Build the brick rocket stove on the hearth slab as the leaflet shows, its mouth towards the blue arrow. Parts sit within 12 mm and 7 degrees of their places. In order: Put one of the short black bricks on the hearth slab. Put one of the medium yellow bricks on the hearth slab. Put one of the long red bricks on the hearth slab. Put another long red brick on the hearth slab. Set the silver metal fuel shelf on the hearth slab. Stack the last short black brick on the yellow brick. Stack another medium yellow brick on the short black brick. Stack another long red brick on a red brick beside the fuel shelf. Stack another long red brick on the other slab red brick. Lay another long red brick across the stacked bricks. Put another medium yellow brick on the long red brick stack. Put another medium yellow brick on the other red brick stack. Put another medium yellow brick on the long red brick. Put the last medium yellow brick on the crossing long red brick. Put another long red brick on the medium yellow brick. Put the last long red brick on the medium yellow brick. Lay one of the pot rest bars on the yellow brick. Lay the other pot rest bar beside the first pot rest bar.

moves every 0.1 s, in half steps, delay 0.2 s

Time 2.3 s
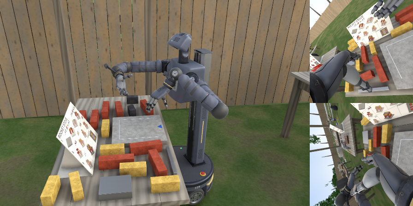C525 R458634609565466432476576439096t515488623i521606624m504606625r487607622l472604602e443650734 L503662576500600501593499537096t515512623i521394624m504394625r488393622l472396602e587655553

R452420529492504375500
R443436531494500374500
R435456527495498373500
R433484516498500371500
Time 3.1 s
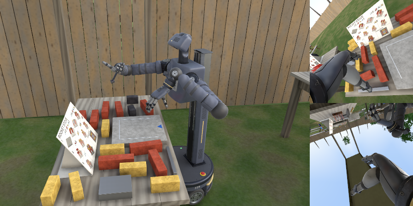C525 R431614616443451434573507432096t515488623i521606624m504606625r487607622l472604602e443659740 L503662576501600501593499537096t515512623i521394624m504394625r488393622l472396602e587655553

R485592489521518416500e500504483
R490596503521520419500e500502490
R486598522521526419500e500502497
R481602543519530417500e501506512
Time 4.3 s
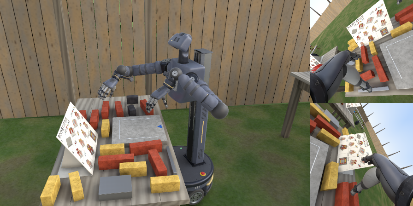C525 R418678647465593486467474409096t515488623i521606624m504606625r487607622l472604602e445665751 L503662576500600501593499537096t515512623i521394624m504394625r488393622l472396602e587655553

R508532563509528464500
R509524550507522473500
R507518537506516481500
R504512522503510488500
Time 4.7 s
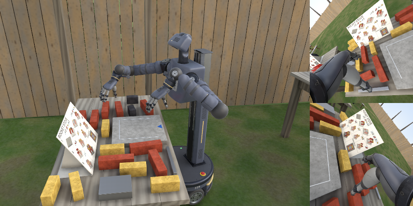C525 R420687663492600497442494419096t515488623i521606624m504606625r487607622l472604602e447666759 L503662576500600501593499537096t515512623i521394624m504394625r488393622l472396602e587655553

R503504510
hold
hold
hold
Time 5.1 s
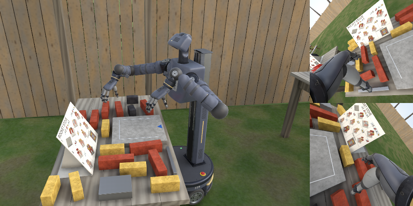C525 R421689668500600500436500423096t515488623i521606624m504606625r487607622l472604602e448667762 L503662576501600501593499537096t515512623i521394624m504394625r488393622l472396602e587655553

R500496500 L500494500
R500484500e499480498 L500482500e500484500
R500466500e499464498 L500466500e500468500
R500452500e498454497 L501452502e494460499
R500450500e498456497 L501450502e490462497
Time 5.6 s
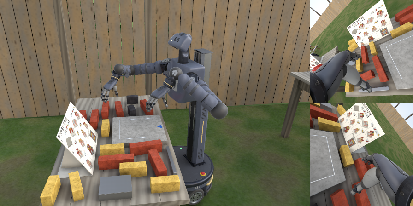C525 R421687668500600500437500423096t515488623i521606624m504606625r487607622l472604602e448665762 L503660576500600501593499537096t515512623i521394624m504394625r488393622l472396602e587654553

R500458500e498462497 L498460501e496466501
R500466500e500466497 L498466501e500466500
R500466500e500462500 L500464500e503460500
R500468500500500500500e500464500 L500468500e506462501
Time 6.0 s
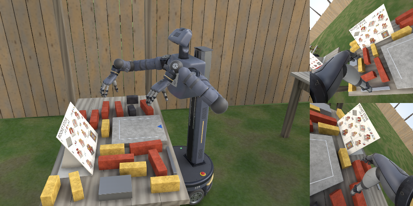C525 R421677668500600500436500423096t515488623i521606624m504606625r487607622l472604602e448656762 L503651576500600501593499537096t515512623i521394624m504394625r488393622l472396602e586646553

Re503476500 L500484500e511472502
hold
hold
hold
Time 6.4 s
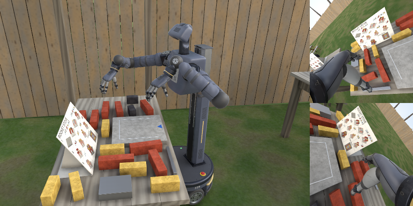C525 R421671667500600500436500423096t515488623i521606624m504606625r487607622l472604602e448649762 L503645576500600501593499537096t515512623i521394624m504394625r488393622l472396602e587639553

hold
hold
B494500507
B484500519
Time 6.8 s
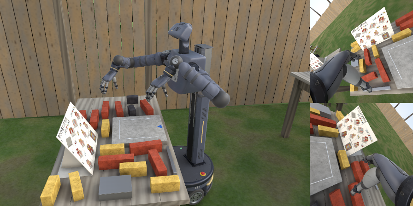C525 R421672667500600500436500423096t515488623i521606624m504606625r487607622l472604602e448649762 L503645576501600501593499537096t515512623i521394624m504394625r488393622l472396602e587638553

R504496499 L506498501 B471499535
L513496501 B460498549
R512494499 B450497560
R507496500 B444497567
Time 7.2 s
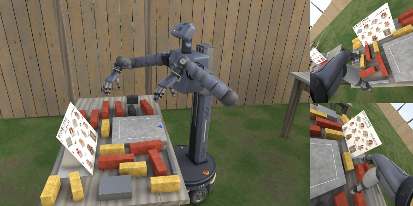C525 R430672661500600500442500418096t515488623i521606624m504606625r487607622l472604602e451649759 L519645576501600501590499544096t515512623i521394624m504394625r488393622l472396602e600638557

L502498503 B440496571
B439496573
B440496570
B445497564
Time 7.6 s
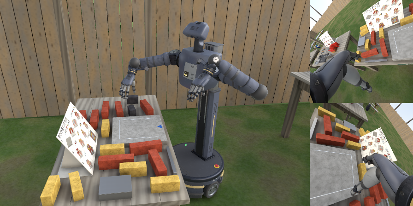C525 R462672645500600500460500408096t515488623i521606624m504606625r487607622l472604602e460649746 L566645580500600501579499561096t515512623i521394624m504394625r488393622l472396602e647638578

B452497556
B461498546
B472499532
R494504499 L493502497 B485499516
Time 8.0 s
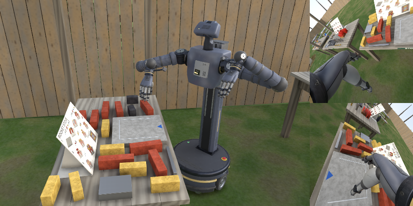C525 R493671638500600500478500403096t515488623i521606624m504606625r487607622l472604602e473649735 L607645594500600501566500575096t515512623i521394624m504394625r488393622l472396602e689638608

R493504500 L490502497
hold
hold
hold
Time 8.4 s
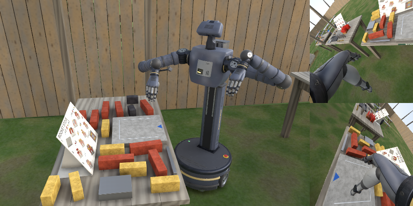C525 R500672638500600500482500402096t515488623i521606624m504606625r487607622l472604602e477649734 L616645598500600501563500578096t515512623i521394624m504394625r488393622l472396602e700638619

R504496502
hold
hold
hold
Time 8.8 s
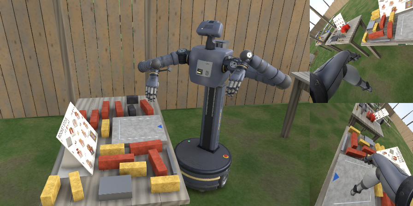C525 R500671638500600500482500402096t515488623i521606624m504606625r487607622l472604602e477649734 L616645598500600501563499578096t515512623i521394624m504394625r488393622l472396602e700638618

hold
hold
R488508518500508500500t500508501i500492501m500492500r500492500l500494503 Lt500492501i500508501m500508500r500508500l500506503
R472520537500518500500t500512501i500488501m500488500r500488500l500491505 Lt500489501i500512501m500512500r500512500l500509505
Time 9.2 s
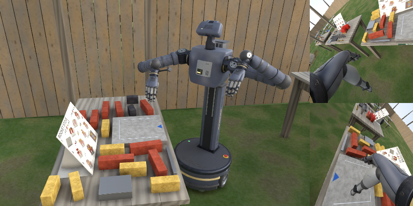C525 R500672638500600500482500402096t515488623i521606624m504606625r487607622l472604602e477649734 L615645598500600501563499578096t515512623i521394624m504394625r488393622l472396602e700638618

R455530557500528500500t500512501i500487501m500488500r500488500 Lt500488501i500513501m500512500r500512500
R449534569500532500500t500505500i500496500m500495500r500495500l501494503 Lt500495500i500504500m500505500r500505500l501506503
R446538576500536500500t500504500i500496500m500495500r500495500l501498501 Lt500495500i500504500m500505500r500505500l501502501
R444540577500538500500t500507500m500499500l500497501 Lt500493501i500503500m500502500l500503501
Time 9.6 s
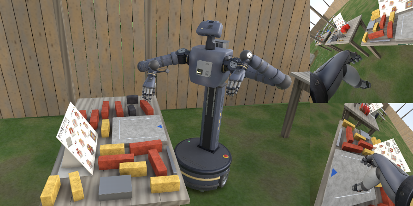C525 R493676646500600500467500406079t515500624i521593626m504594625r488595622l472596607e476651741 L615645598500600501563499578079t515500624i521407626m504406625r488405622l472404607e700638618

R442542576500538500500t500503500i500498500m500497500l500498501 Lt500497500i500502500m500503500
R442542576500536500500t500508500i500497500m500498500 Lt500493500i500502500m500502500
R443542575502536499500t500498500i500500499 Lt500502500i500499500m500501500
R444542577503538500500i500501500e512484568 Lt500502500l500501500
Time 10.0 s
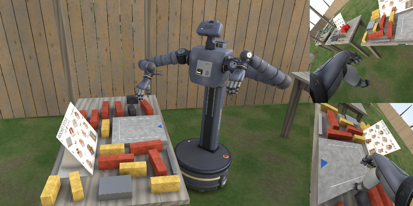C525 R480685663500600499443499418071t515505624i521590626m504592625r488591622l472593608e477652759 L615645598500600501563499578071t515495625i521410626m504409625r488409622l472408608e700638618

R445544574501538502500e513480562 Li500499500
R445546574500536500500 Ll500499500
R446550573500536500500 Ll500499500
R447552570500538500500i500499500
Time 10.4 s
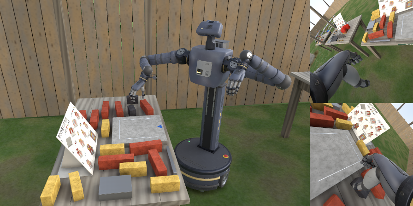C525 R468694679500600500422500437072t515504624i521591625m504590625r488591622l472592608e479649774 L615645598500600501563499578072t515496625i521409626m504410625r488409622l472409608e700638618

R454554563500534500500
R461552552501530502500
R474546536501524502500
R485536520500516500500
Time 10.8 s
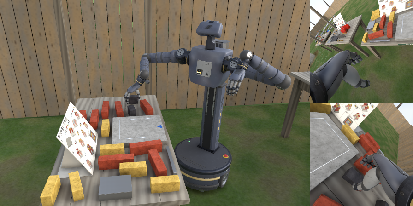C525 R458706693500600499409500459072t515503624i521590625m504590625r488591622l472592608e483646784 L615645598500600501563499578072t515496625i521410626m504410625r488409622l472408608e700638618

R495520506500508500500
R498508501
hold
hold
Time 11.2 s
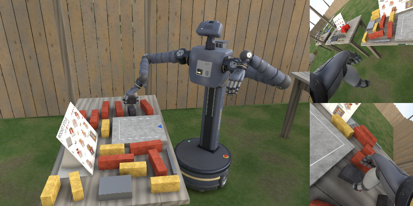C525 R455712697500600500405500469072t515503624i521590625m504590625r488591622l472592608e483648785 L615645598500600501563499578072t515496625i521410626m504410625r488409622l472408608e700638618

R499518498502500499500t500504500i500496500m500496500r500496500l500496501
R498538497502502499500t500505500m500495500r500495500l500495501
R499556498t500505500i500495500m500495500r500495500l500494501
R498562501t500505500i500495500m500495500r500495500l500495500
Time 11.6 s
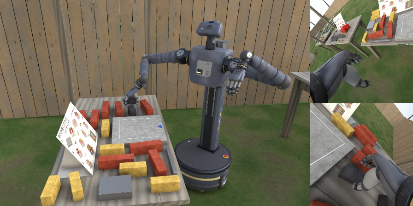C525 R454715697500600500405500469068t515505624i521588625m504588625r488589622l472590609e483648784 L616645598500600501563499578072t515496625i521410626m504410625r488409622l472408608e700638618

R500552500t500504500i500495500m500495500r500495500l500495500
R500534500t500504500i500495500m500495500r500495500l500496500
R500516500t500504500i500495500m500495500r500495500l500496500
R501506502t500504500i500495500m500495500r500495500l500496500
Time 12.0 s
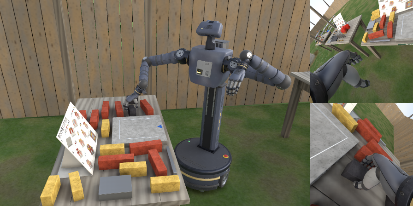C525 R454726697500600500405501470057t515511624i521582625m504582625r488582622l472582609e484653782 L615645598500600501563499578072t515496625i521410626m504410625r488409622l472408608e700638618

Rt500504500i500495500m500495500r500495500l500496500
Rt500504500i500495500m500495500r500495500l500496500
Rt500501500i500499500m500499500r500494500l500495500
Rt500512498i500494499m500497499r500498500
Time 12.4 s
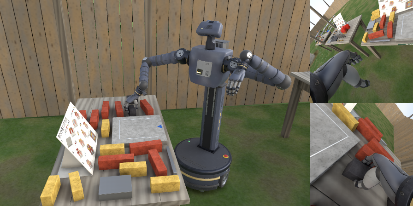C525 R454728697500600500405500470048t515514625i521577626m504577626r488576622l472577609e484654782 L615645598500600501563499578072t515496625i521410626m504410625r488409622l472408608e700638618

Rt501525495i500488498m500494498r500497499l500498500
Rt502533492i500484497m500492498r500496499
Rm500492498l501498500
Rt501532492i499482496m500490498
R499496498
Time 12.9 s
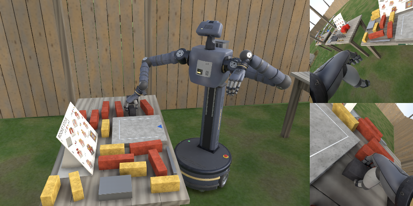C525 R454728697500600500405500470045t516516624i521576625m504576625r487575622l472575609e484654782 L615645598500600501563499578072t515496625i521410626m504410625r488409622l472408608e700638618

R500482500
R504462499500498500500t501532491l500499500
R513436491498490501500
R524420478498482501500
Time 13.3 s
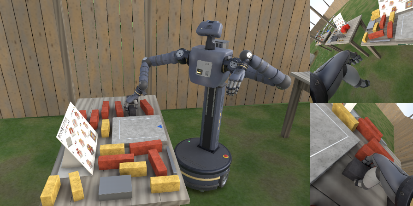C525 R454727697501600501405501470044t516516624i520575625m504575626r487575622l473574609e484654782 L615645598500600501563499578072t515496625i521410626m504410625r488409622l472408608e700638618

R539418462500476500500
R553424447500472500500e489488481
R562432439500470500500
R565438436500470500500t499532491m501490497r501496499
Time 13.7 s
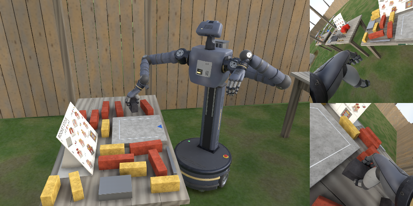C525 R459713693500600500409500459044t516516624i520576625m504575626r487575622l472574609e483650783 L615645598500600501563499578072t515496625i521410626m504410625r488409622l472408608e700638618

R567444435500470500500
R567446432500470500500
R570450433500472500500
R571454432500472500500
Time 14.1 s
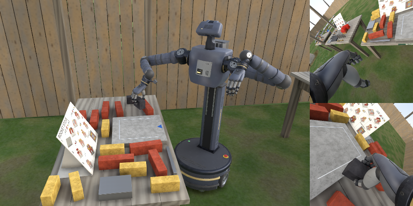C525 R473700679500600500420500440044t516516624i520576625m504575626r488575622l472574609e480651775 L615645598500600501563499578072t515496625i521410626m504410625r488409622l472408608e700638618

R570456430500470500500e488510425
R570462430499470498500e491506423
R567472435499474498500e496508426
R562484443500476500500e499510434
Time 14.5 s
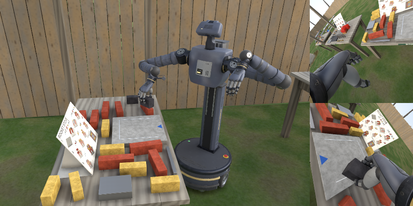C525 R488691664500600501435500424044t516516624i520575625m504575626r488575622l472574609e478655759 L615645598500600501563499578072t515496625i521410626m504410625r488409622l472408608e700638618

R544500459498482501500e503510453
R527512476498488501500
R510512490500494500500
R502502499
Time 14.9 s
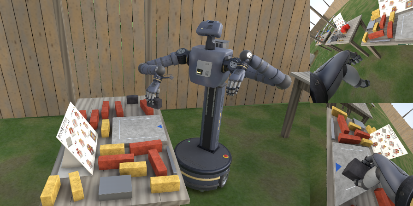C525 R500688652500600500449500414044t516516624i520575625m504575626r488575622l472574609e478657745 L615645598500600501563499578072t515496625i521410626m504410625r488409622l472408608e700638618

Rt498532491i500482496
hold
hold
hold
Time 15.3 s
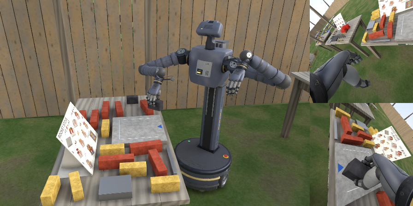C525 R501690651500600500452500412044t516516624i521575625m504575626r488575622l472574609e478658744 L615645598500600501563499578072t515496625i521410626m504410625r488409622l472408608e700638618

R501494502
hold
R501494502
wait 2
B502500502
B508500509
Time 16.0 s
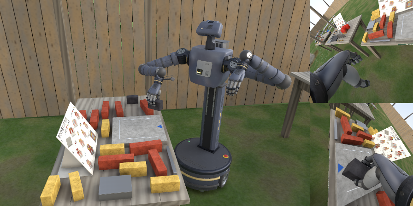C525 R502690651500600500452500412044t515516624i521575625m504575626r488575622l472574609e478658744 L615645598500600501563499578072t515496625i521410626m504410625r488409622l472408608e700638618

B516500521
R499498496 B525501537
L501502494 B534502553
R503496493500498500500 B542503564
